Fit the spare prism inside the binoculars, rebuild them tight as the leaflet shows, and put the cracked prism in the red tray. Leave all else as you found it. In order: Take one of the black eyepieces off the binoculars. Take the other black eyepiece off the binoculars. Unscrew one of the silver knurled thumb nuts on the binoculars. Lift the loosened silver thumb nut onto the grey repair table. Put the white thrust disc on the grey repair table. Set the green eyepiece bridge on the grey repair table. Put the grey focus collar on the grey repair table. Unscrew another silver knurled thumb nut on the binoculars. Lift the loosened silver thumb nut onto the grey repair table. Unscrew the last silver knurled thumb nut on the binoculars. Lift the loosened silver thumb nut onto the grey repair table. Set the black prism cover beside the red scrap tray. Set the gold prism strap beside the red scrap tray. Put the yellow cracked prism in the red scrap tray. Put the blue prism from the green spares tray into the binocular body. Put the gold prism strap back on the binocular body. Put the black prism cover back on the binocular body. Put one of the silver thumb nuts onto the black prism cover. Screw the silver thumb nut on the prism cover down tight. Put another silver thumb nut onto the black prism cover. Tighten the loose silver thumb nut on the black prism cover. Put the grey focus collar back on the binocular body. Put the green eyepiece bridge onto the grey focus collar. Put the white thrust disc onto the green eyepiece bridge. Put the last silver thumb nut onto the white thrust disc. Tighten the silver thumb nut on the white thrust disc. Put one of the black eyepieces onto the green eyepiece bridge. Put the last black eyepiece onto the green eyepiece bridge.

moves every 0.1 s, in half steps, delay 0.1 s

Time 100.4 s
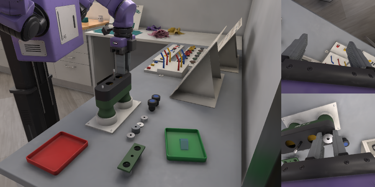C527 R484569426500600500531500595024e425477379 L474542504500600500510500599094e452480585

R500500500502344500500e508564447
R500500502502344500500e507562454
R500500502502344500500
R500500502500344500500e510558466
R500500502500344500500
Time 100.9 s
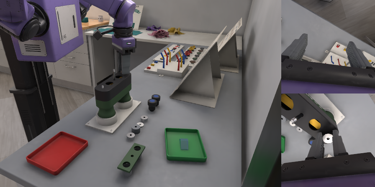C527 R484569426500600500435500576024e426488370 L474542504500600500510500599094e452480585

R500500502500344500500
R500500502500342500500e508548476
R500500502500342500500
R498500502500342500500
R498500502500344500500e505542485
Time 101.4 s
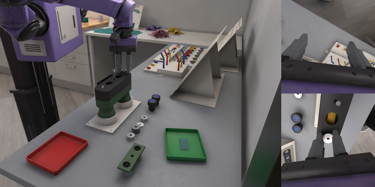C527 R484569426500600500400500494023e427496366 L474542504500600500510500599094e452480585

R498498502500344500500
R498498502500344500500
R498498502500342500500e506536491
R498498500500342502500
R498498500500342502500
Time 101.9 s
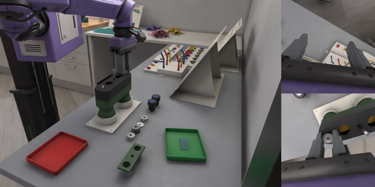C527 R484569426500600500453500411023e428503364 L474542504500600500510500599094e452480585

R498498500500342502500
R498498500500344500500e505532493
R498498500500372500500
R498498500500416500511
hold
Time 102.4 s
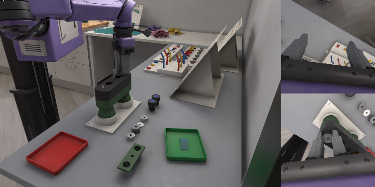C527 R484569426500600500551500414023e429508362 L474542504500600500510500599094e452480585

hold
R500500500500524500500
R500502500500572500500
R500500500500614500500
R500500500500640500500e497476507
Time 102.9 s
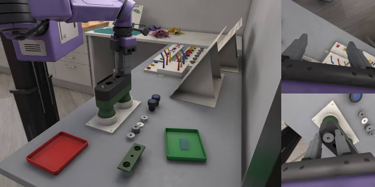C527 R484569426500600500556500417034e429509362 L474542504500600500510500599094e452480585

R500500500500652500500
R500500500500656500500
R500500500500656500500e496470509
R500500500500656500500
R500500500500656500500
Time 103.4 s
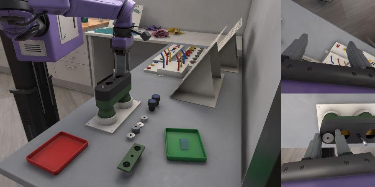C527 R484569426500600500465500406034e428503364 L474542504500600500510500599094e452480585

R500500500500656500500e496466513
R500498500500656500500
R500498500500656500500e497464515
R500500500500658500500
R500500500500658500500
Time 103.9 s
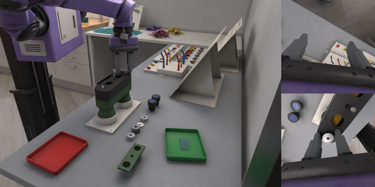C527 R484569426500600500402500481034e427497366 L474542504500600500510500599094e452480585

R500500500500658500500e494454523
R500498500500656500500
R500498500500656500500e494452530
R500500500500656502500
R500500500500656502500e493446540
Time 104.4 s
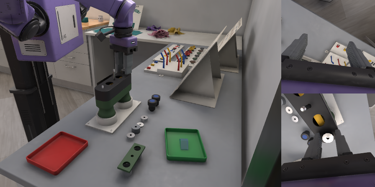C527 R484569426500600500442500581034e426486372 L474542504500600500510500599094e452480585

R500500498500656500500
R500498498500656500500e489440551
R500498498500656500500e491440557
R500498500500658500500
R500498500500658500500e491440571
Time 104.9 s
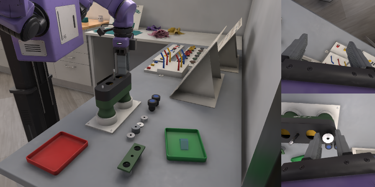C527 R484569426500600500529500596034e425477379 L474542504500600500510500599094e452480585

R500500500500656500500
R500500500500656500500e493446581
R500500500500656500500
R500498498498656500500e493454589
R502498500498628500500
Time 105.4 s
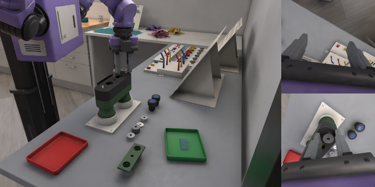C527 R484569426500600500597500524034e423465394 L474542504500600500510500599094e452480585

R502498500500584500500
hold
hold
hold
hold
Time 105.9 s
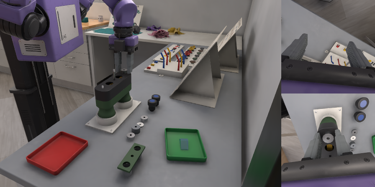C527 R484569426500600500595500467034e423461404 L474542504500600500510500599094e452480585

hold
R500500500500500500486
hold
hold
hold
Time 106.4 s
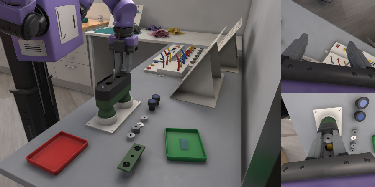C527 R484569426500600500594500467024e422461404 L474542504500600500510500599094e452480585

hold
R498500500500470500495
R498500500500426500500e501518455
R498500500500384500500
R498500500500360500500e506544413
R500500500500350500500
R500500500500346500500e509560409
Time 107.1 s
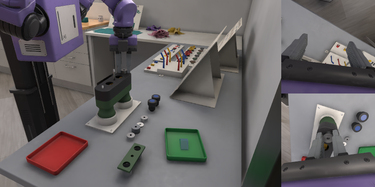C527 R484569426500600500597500523024e423466393 L474542504500600500510500599094e452480585

R500500500500344500500
R500500500502344502500
R500502500502344502500e511566429
R500502500502344502500
R500502500500344500500e509568441
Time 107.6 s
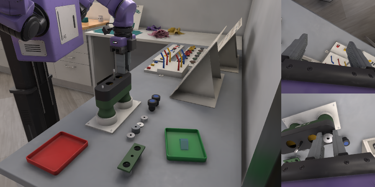C527 R484569426500600500541500591024e424475381 L474542504500600500510500599094e452480585

R500502500500344500500
R500502500500344500500
R500502500500344500500e508560460
R500502500500344500500
R500502500500344502500
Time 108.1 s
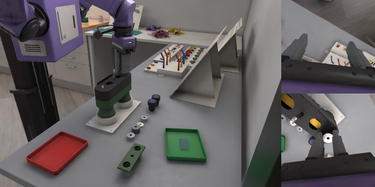C527 R484569426500600499443501582024e426487371 L474542504500600500510500599094e452480585

R500502500500344502500e507552472
R500502502500344502500
R500502502500342502500
R500502502502342502500
R500502502502342502500e505542483
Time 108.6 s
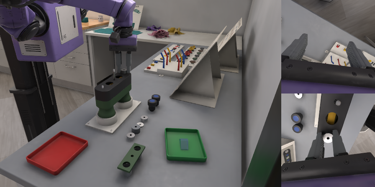C527 R484568426500600499401500483024e428497366 L474542504500600500510500599094e452480585

R500502502502344502500
R500502500500344500500
R498502500500344500500e504538489
R498502500500344500500
R498502500500344500500
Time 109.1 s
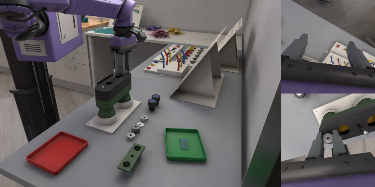C527 R484568426500600500454500411024e428503364 L474542504500600500510500599094e452480585

R498502500500342500500
R498502500500342502500e504534491
R498502500500372502500
R500502500500416502511
hold
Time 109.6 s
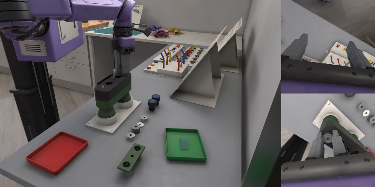C527 R484568426500600500556500417024e429510362 L474542504500600500510500599094e452480585

hold
R498500502500524500500
R498500502500572500500
R498500500500614500500
R500500500500640500500
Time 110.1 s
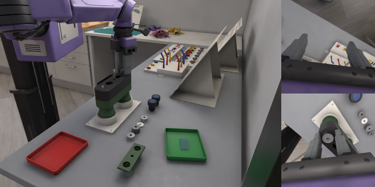C527 R484569426500600500556500417035e429509362 L474542504500600500510500599094e452480585

R500500500500652500500e495474505
R500500500500654500500
R500500500500656500500
R500498500500656500500
R500498500498656500500e496464511
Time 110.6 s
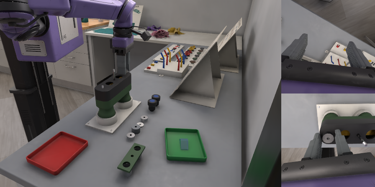C527 R484569426500600500465500406035e428504363 L474542504500600500510500599094e452480585

R500498500498656500500
R500500500498658500500e496466513
R500500500500658500500
R500500500500658500500
R500500500500656500500e493458518
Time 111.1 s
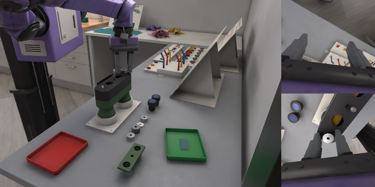C527 R484569426500600500402500482035e428497366 L474542504500600500510500599094e452480585

R500500500500656500500
R500500500500656500500e494454523
R500498500500656500500
R500498500500656500500e494448534
R500498500500656500500
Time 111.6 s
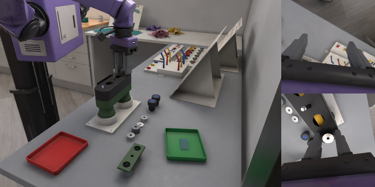C527 R484569426500600500441500581035e426486371 L474542504500600500510500599094e452480585

R500500500500658500500e492444544
R500500500500658500500
R500500500500658500500e492440554
R500498498500656500500
R500498500500656500500e491440567
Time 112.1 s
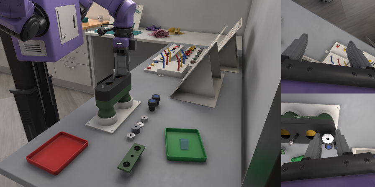C527 R484569426500600500530500595035e425477379 L474542504500600500510500599094e452480585

R500498500500656500500
R500500500500656500500e491446579
R500498500500656500500
R500500498500656500500e492454587
R500498498500628500500
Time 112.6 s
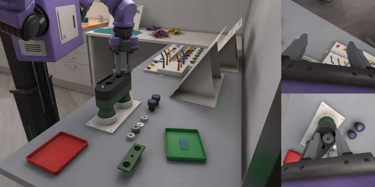C527 R484569426500600500597500524035e423466393 L474542504500600500510500599094e452480585

R502500498500584500500
hold
hold
hold
hold
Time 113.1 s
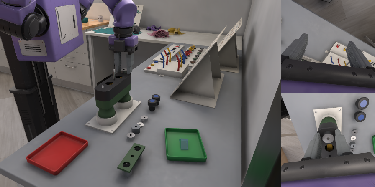C527 R484569426500600501595500467035e422461403 L474542504500600500510500599094e452480585

hold
R498500500498500500486
hold
hold
hold
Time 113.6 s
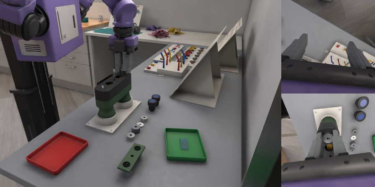C527 R484569426500600500594500467025e423461403 L474542504500600500510500599094e452480585

R500500500500490500500
R500500500500450500494e501514463
R500500500500404500500
R500500500502370500500e504540416
R500500500502352500500e505550409
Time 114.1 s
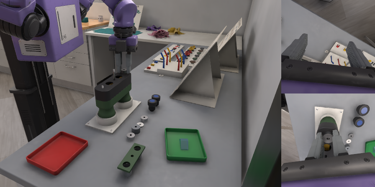C527 R484569426500600499600500504024e423464397 L474542504500600500510500599094e452480585

R500500500502348500500
R500498500500344500500e508562415
R500498500500344500500
R500498500500344502500e510566427
R500498500500344502500
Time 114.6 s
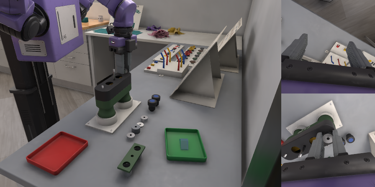C527 R484569426500600499550500587024e424475381 L474542504500600500510500599094e452480585

R500498500500344502500e509566441
R500498500500344500500
R500498500502344500500
R500500500502344500500e507558460
R500498500502344500500
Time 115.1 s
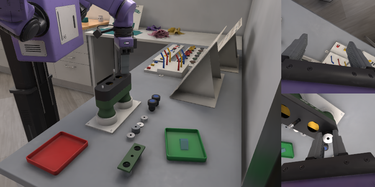C527 R484569426500600499451501587024e426486372 L474542504500600500510500599094e452480585

R500498500500344500500e508556468
R500498500500344500500
R500498500500344500500
R500498500500344502500e506544480
R500498500500344502500
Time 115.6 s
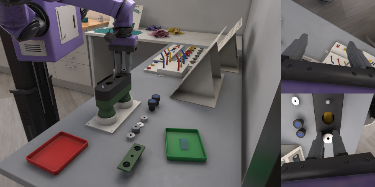C527 R484569426500600500401500514024e427494367 L474542504500600500510500599094e452480585

R500498500500344502500
R500498500500344500500
R498500500500342500500e506538489
R498498500500342500500
R498498500500342500500
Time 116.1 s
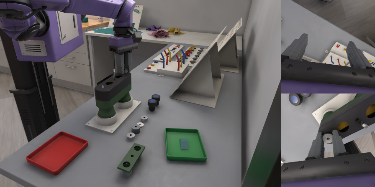C527 R484569426500600500437500422024e428501364 L474542504500600500510500599094e452480585

R500498500500344502500e504534489
R498498500500344500500
R498498500500344502500
R498498500500354500500
R500498500500394500500
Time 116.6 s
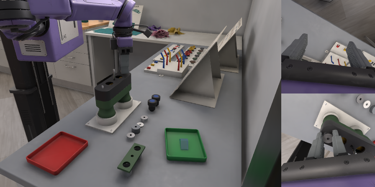C527 R484569426500600500543500410024e429509362 L474542504500600500510500599094e452480585

R500498500500438500511
hold
hold
hold
R498502500500510500500
